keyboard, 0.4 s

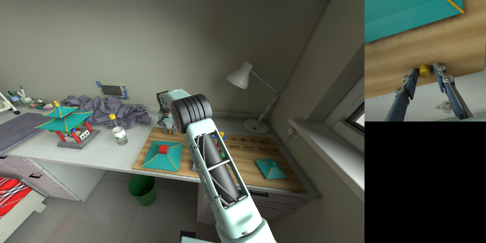R -86 556 644, 3 98 20, -99 0 15, 40. Base. Camera 589, 0 59 80, 100 0 0

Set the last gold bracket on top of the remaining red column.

> x40
